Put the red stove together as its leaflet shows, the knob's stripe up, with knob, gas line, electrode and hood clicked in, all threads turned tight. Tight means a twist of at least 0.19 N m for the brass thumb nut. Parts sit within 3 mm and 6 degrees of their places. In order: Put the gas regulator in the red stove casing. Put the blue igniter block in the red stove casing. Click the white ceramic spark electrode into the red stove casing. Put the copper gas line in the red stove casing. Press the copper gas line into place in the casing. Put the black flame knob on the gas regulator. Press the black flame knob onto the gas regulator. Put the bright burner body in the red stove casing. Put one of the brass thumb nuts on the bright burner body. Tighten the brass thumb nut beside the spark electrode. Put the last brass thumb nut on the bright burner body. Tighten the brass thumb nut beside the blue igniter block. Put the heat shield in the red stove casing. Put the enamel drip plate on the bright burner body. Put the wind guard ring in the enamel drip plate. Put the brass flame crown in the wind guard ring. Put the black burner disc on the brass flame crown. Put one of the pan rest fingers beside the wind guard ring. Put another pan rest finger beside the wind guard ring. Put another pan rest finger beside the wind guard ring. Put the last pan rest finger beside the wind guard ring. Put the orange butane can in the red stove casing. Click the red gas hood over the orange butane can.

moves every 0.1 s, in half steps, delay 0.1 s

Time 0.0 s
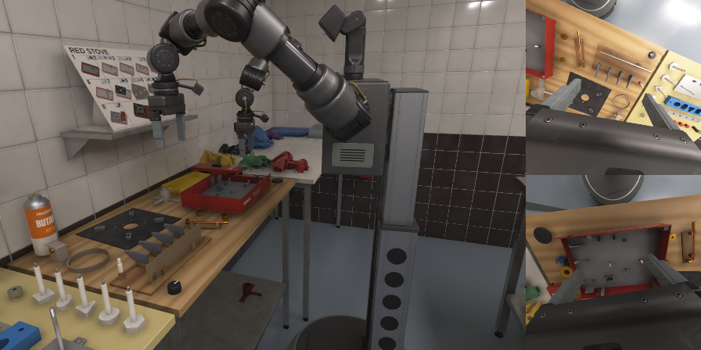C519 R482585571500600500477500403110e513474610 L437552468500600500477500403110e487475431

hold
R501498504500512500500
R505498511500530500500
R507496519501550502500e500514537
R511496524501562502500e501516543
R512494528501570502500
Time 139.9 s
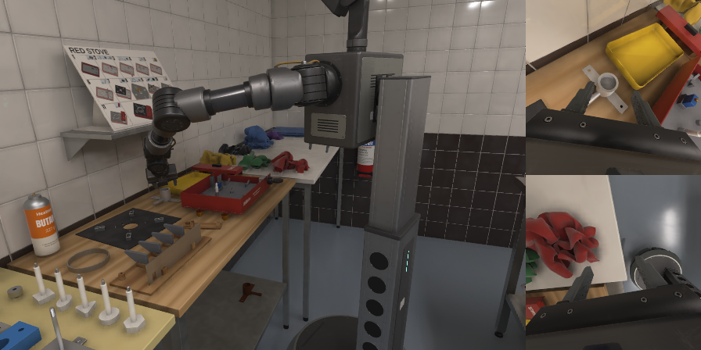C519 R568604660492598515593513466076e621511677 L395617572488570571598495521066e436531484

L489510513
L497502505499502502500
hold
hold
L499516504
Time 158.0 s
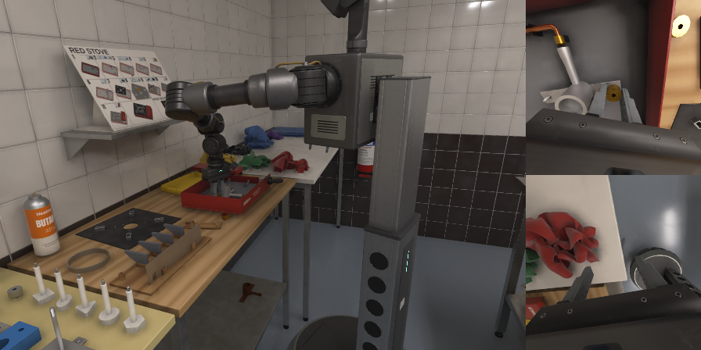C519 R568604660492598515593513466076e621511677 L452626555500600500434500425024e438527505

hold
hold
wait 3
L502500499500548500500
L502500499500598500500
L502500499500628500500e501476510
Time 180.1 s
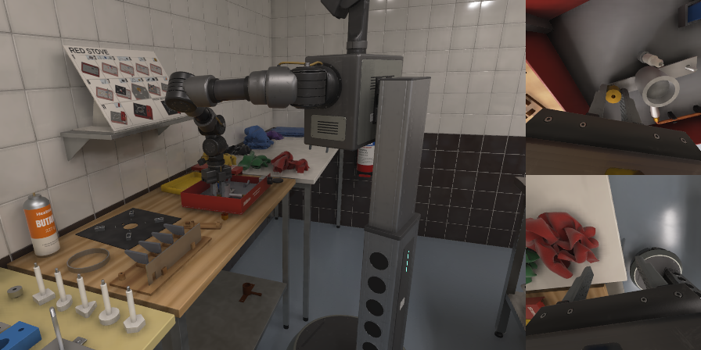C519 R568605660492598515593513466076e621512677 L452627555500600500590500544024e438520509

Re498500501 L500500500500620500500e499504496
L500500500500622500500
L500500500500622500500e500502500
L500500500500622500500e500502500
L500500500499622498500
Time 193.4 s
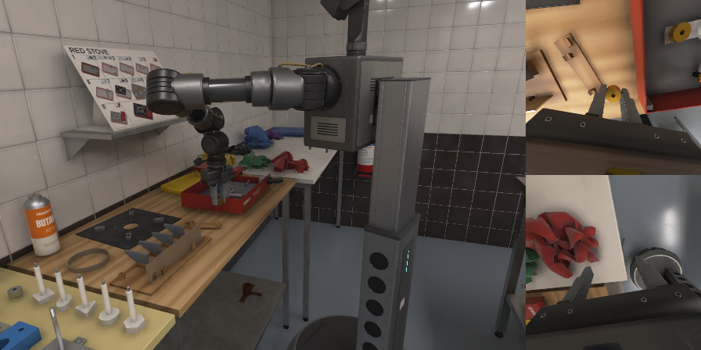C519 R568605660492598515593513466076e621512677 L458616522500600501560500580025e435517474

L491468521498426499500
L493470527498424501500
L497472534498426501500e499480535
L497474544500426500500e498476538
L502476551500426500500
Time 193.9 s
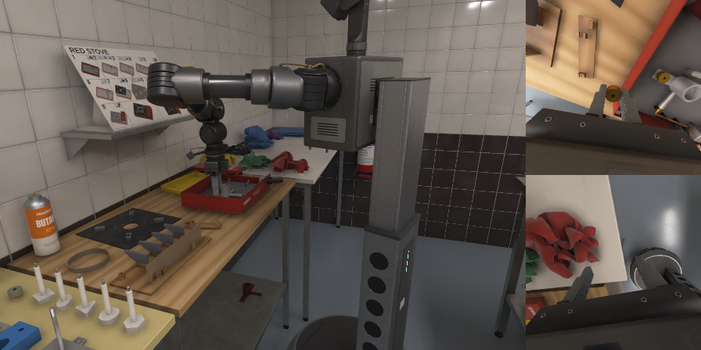C519 R568605660492598515593513466076e621512677 L456609529500600500501500600025e435513480

L503480557500426500500
L504484561500426500500
L506486567500426500500
L508488568500426500500
L509492570500426500500
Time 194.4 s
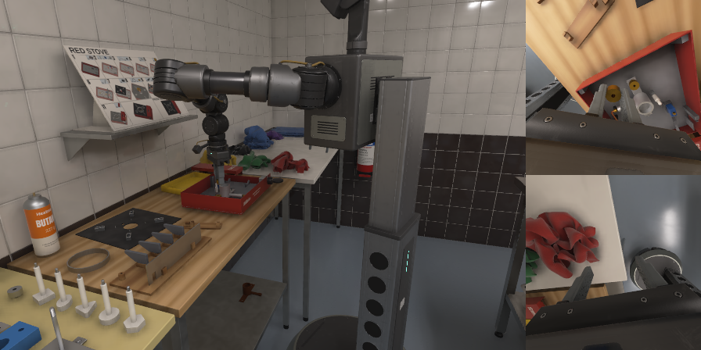C519 R568605660492598515593513466076e621512677 L457605544500600500442501581025e436511494

L507494573501424502500e513498569
L507498573501424502500e515498571
L509502570502426499500e518494568
L510504568502426499500e520492565
L509510562500426500500e518502559
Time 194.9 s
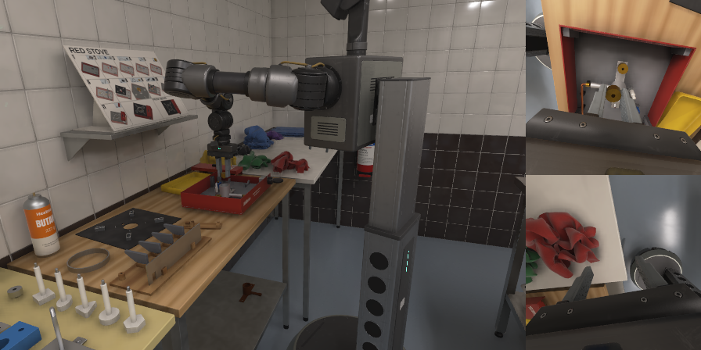C519 R568605660492598515593513466076e621512677 L459605562500600500405500530025e439510511

L508510560500426500500e520514557
L509516558500426500500e518526551
L509520556502426501500e519526549
L510524551502428501500e518528543
L509526547500432500500e520532542
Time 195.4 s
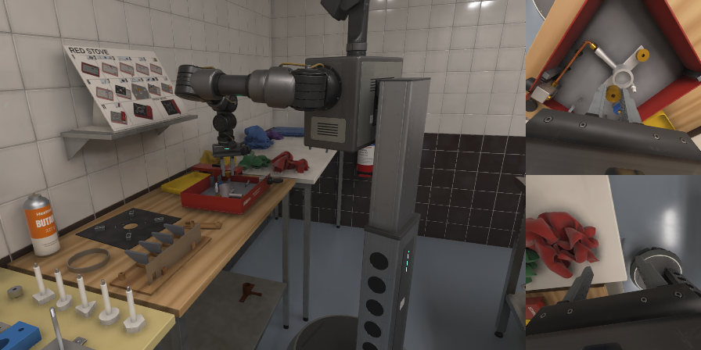C519 R568604660492598515593513466076e621512677 L461609576500600500405500468025e444515524

L507530540500440500500
L506530536500448500500
L505538526500460500500
L502544516502474499500
L502538508502488501500
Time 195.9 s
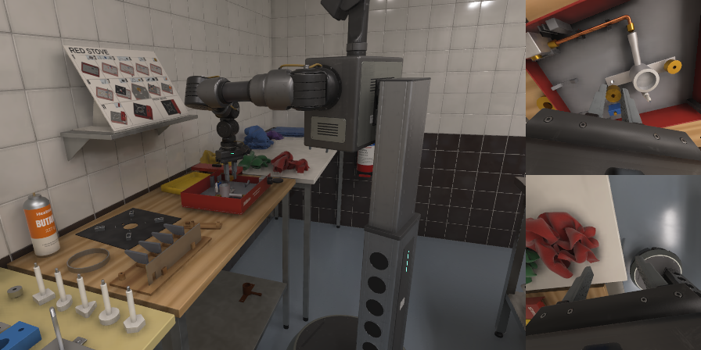C519 R568605660492598515593513466076e621512677 L463618584500600500425500433025e448524531

hold
L500504500
L499500498500500500500
L500500500
hold
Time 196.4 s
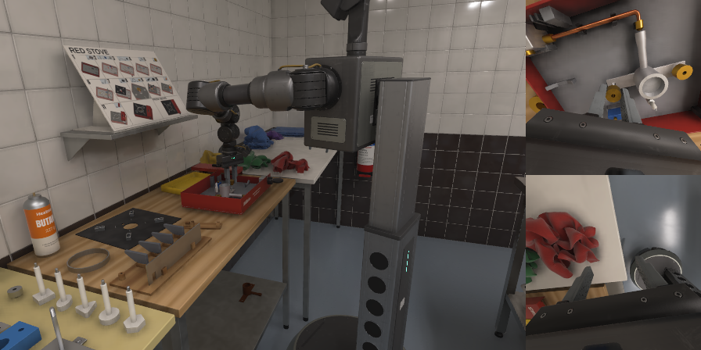C519 R568605660492598515593513466076e621512677 L463621584500600500427500432025e448527531

hold
L500502500
L500504500499498498500
L502508499
L500510500
L500510500
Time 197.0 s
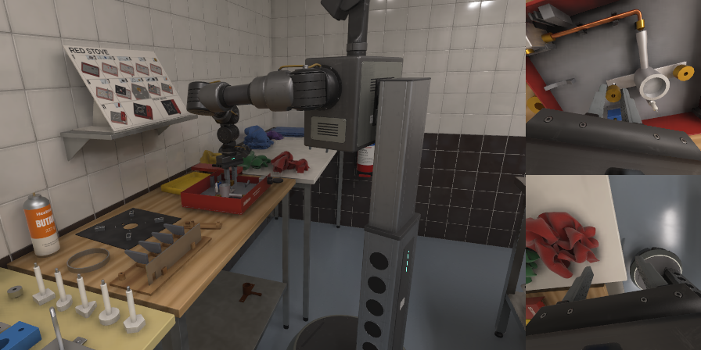C519 R568605660492598515593513466076e621512677 L463622584501600500427501431025e448528531

L500510500
L500510500
L500510500
L500498500
hold
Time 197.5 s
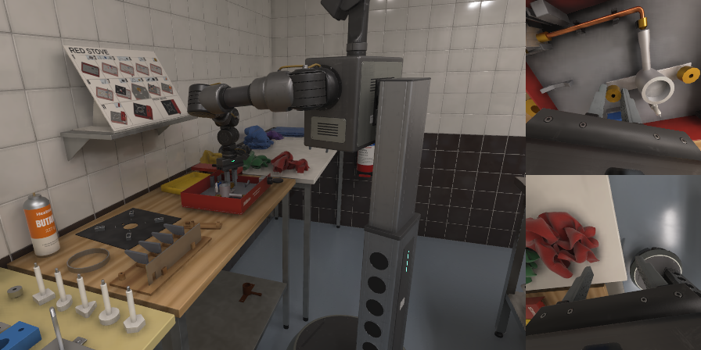C519 R568605660492598515593513466076e621512677 L463624584501600500427500431025e449529531

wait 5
L502500499
hold
L503502497
L505502496
L503504495
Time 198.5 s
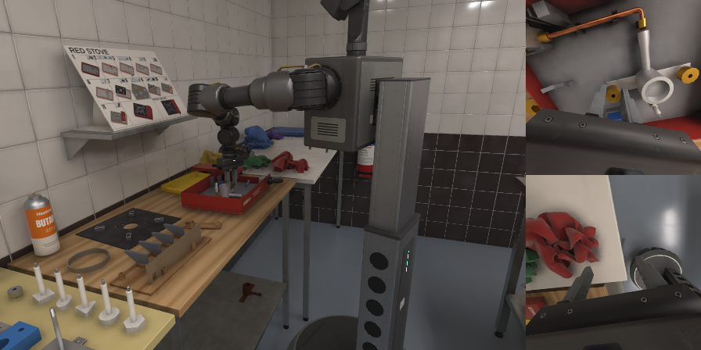C519 R568605660492598515593513466076e621512677 L463624584500600500427500431025e449529531

L501504496
L499502496
L498500499
L496500501
L497502503
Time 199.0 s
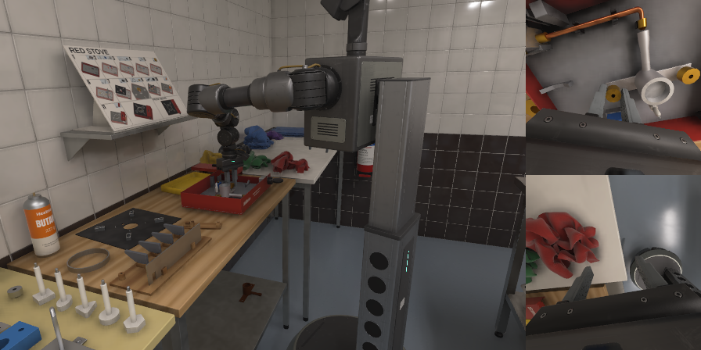C519 R568605660492598515593513466076e621512677 L463624584501600500427501431025e449529531

L499502504
L502502506
L505502505
L507504502
L508504500
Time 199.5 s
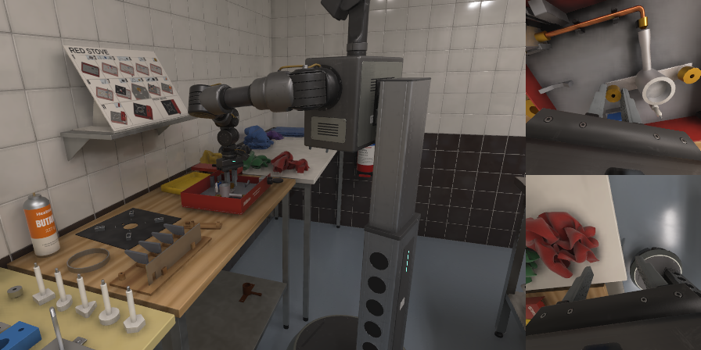C519 R568604660492598515593513466076e621512677 L463625584500600499427500431025e449530532

L508502498
L507502496500502500500
L505502495
L503502497
L502500499
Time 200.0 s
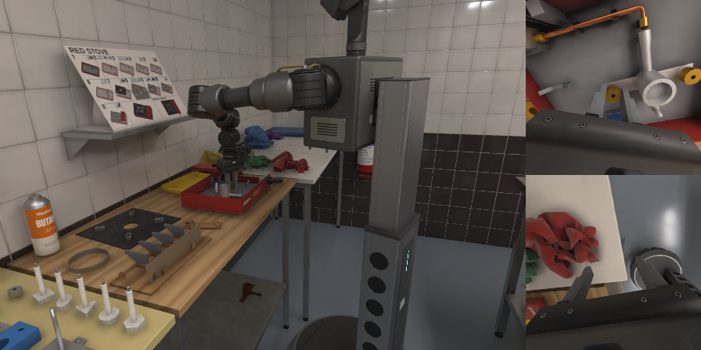C519 R568605660492598515593513466076e621512677 L463625584499600500427500432025e449530531

hold
hold
L502500499500508500500
L502500499500548500500
L502500499500592500500
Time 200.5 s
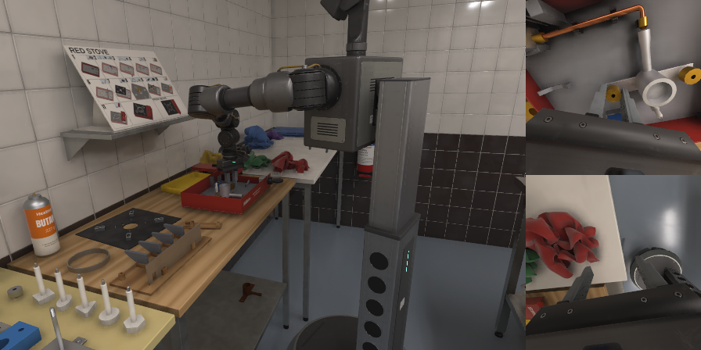C519 R568605660492598515593513466076e621512677 L463626584500600500424500435025e449530532

L502498499499620498500e504472515
L502498499499626498500
L502496499500628500500
L502496499500628500500e508466514
L502496499500628500500
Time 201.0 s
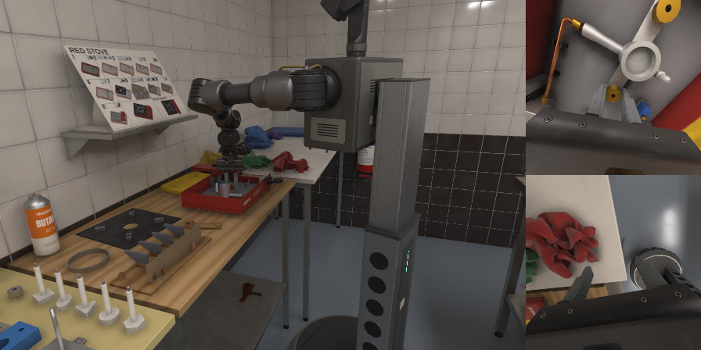C519 R568605660492598515593513466076e621512677 L463626584500600500404500529025e450523535

L502496499500628500500e509462518
L502496499500628500500
L502496499500628500500e509482510
L502496499500628500500e500496500
L502498499500628500500e498500499
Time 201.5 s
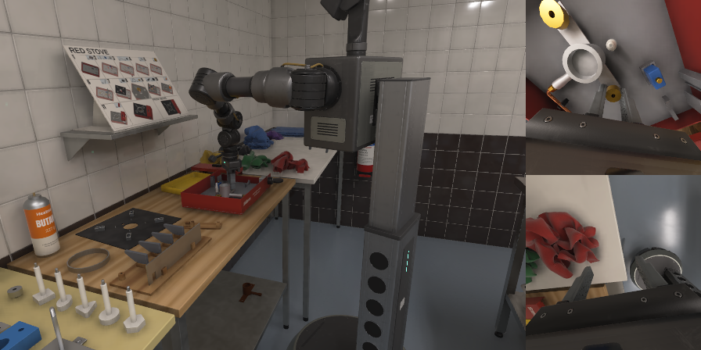C519 R568605660492598515593513466076e621512677 L463626584499600500481500598025e452518537

L502498499500628500500e498500499
L502498499500628500500e498500499
L502498499500628500500
L502498499500628500500e498498499
L502498499500628500500e497504497
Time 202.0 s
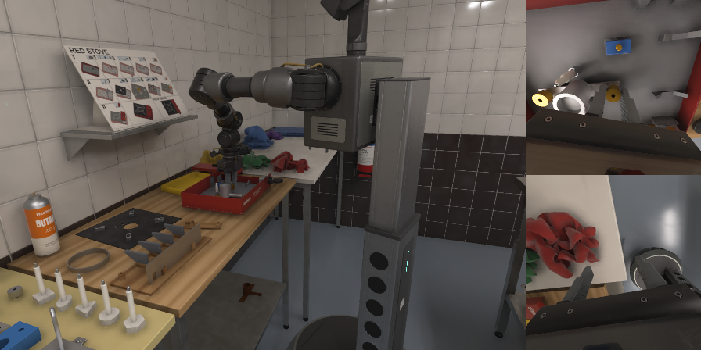C519 R568605660492598515593513466076e621512677 L463626584499600500577500563025e452517538

L502498499500628500500e495504495
L502498499500628500500e502500501
L502498499500626500500e498496501
L502498499500628500500e498500499
L502498499500628500500e500500500
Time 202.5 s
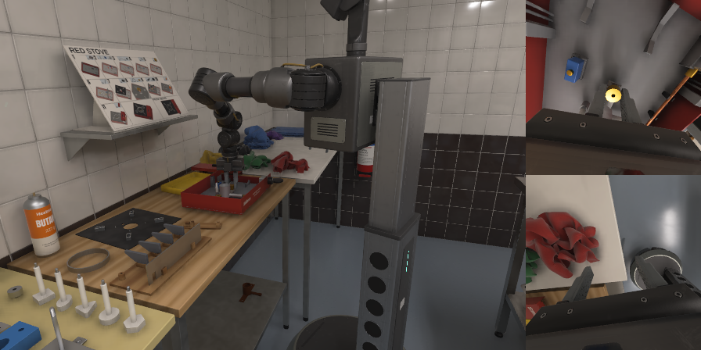C519 R568605660492598515593513466076e621512677 L463626584500600501592500461025e452518537

L502498499500626500500e498498501
L502498499500626500500e498498501
L502498499500628500500
L502498499500620500500
L500498500500580500500
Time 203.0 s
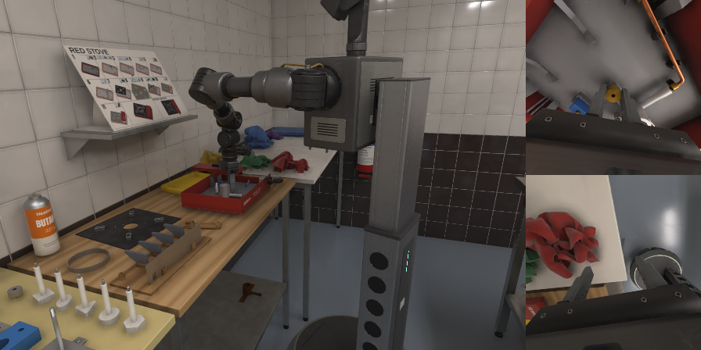C519 R568605660492598515593513466076e621512677 L463626584500600500509500400025e453516538

hold
L500498500500506500500
hold
hold
hold
L500498500500452500510
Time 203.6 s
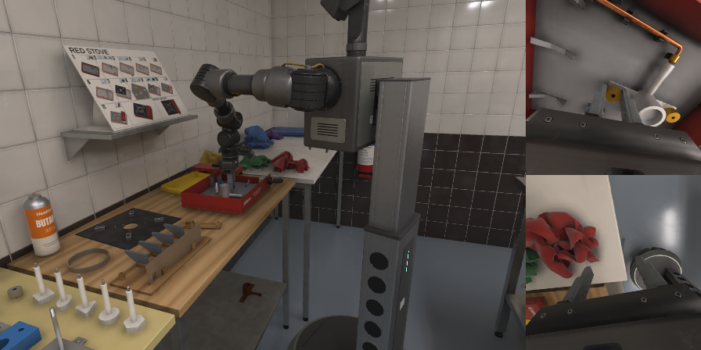C519 R568605660492598515593513466076e621512677 L463626584500600500485500401025e453515539

L500498500500402500507
L500498500500374500500
L499500498500370500500
L499500498500372500500
L500500500500372500500
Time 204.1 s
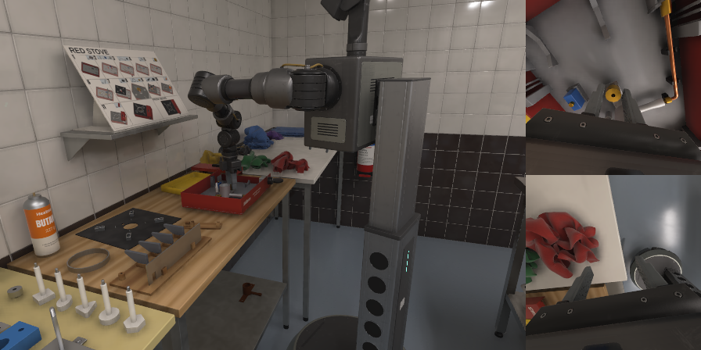C519 R568605660492598515593513466076e621512677 L463626584500600500572500430032e450522535

L500500500500372500500
L500500500500370500500
L499500498500372500500
L499500498500372500500
L500502500500372500500
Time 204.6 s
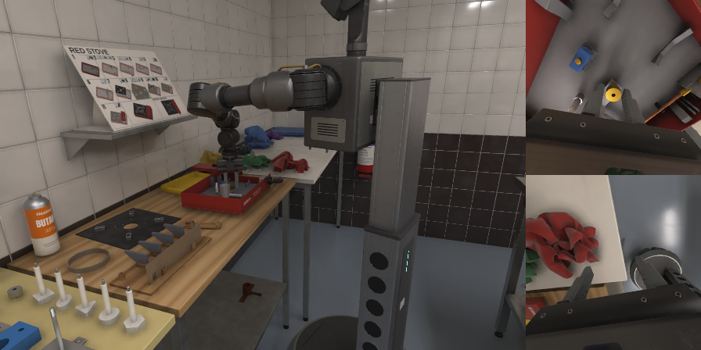C519 R568605660492598515593513466076e621512677 L463626584500600501595500532032e449530531

L500500500500372500500e501524498
L500500500498372501500e502504501
L500500500498372501500e503500503
L500500500500372500500e501496504
L500500500500370500500e501498502
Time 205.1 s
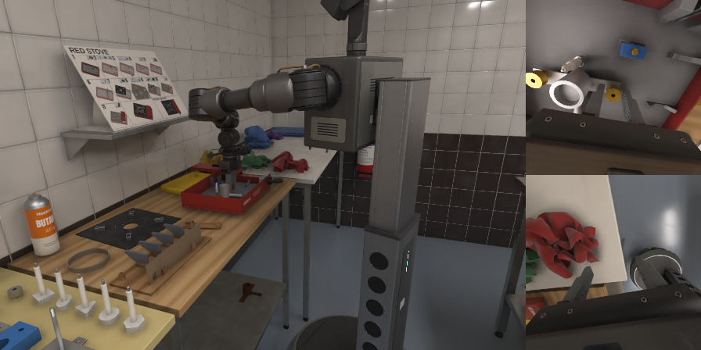C519 R568605660492598515593513466076e621512677 L463626584500600500515500599032e449533531

L499500498500372500500e501498502
L500500500500370500500e501496502
L500498500500372500500
L500500500500370500500e501500502
L500500500500370500500e500498500
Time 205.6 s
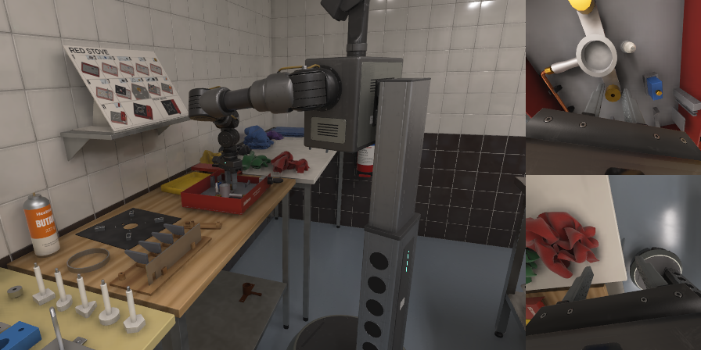C519 R568605660492598515593513466076e621512677 L463626584500600500419500559032e449533531

L500500500500372500500e501492502
L502500499500372500500
L500498500500370500500e500496500
L499500498500370500500
L498498501500380500500
